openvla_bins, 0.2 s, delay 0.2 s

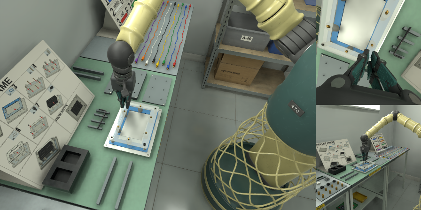R -131 -16 829, -6 63 78, -99 -12 3, 8. Base. Camera 1568, 6 -63 -77

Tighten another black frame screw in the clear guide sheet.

128 128 128 128 127 126 41 128 128 128
